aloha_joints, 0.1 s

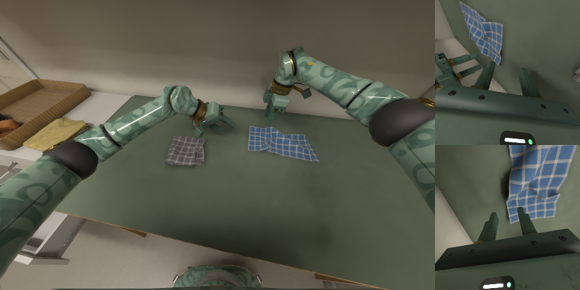R joints 96 25 -80 57 -130 108 91, 659 -205 868, 1 8 -100, -100 8 0, 40. L joints 77 21 -65 82 -114 66 20, 602 -34 870, 16 -72 -67, 25 69 -68, 50. Torso joints 223. Base. Head 0 50. Camera 195 0 1252, 64 0 -77, 0 -100 0
[1.335, 0.370, -1.139, 1.436, -1.986, 1.158, 0.342, 0.45, 1.682, 0.436, -1.405, 0.996, -2.267, 1.889, 1.590, 0.36, 0.223, 0.000, 0.000, 0.000, 0.000, 0.874]

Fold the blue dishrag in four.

[1.335, 0.370, -1.139, 1.436, -1.985, 1.158, 0.341, 0.45, 1.680, 0.427, -1.408, 0.986, -2.269, 1.890, 1.594, 0.36, 0.223, 0.000, 0.000, 0.000, 0.001, 0.874]
